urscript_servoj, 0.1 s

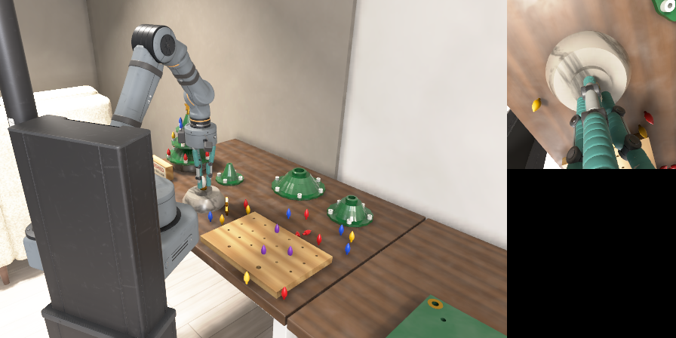R joints -56 66 25 117 -11 43 -106, 467 72 77, 0 0 -100, 99 -10 0, 20. Torso joints 732. Base. Camera -592 -503 664, 85 32 -41, 36 -93 1
servoj([-0.9756, 1.1540, 0.4356, 2.0501, -0.1980, 0.7585, -1.8438])
rq_move(214)
set_torso([0.732])
set_base([0.000, 0.000, 0.0000])

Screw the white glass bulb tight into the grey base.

servoj([-1.0079, 1.1907, 0.4475, 2.0273, -0.2050, 0.7716, -1.3914])
rq_move(230)
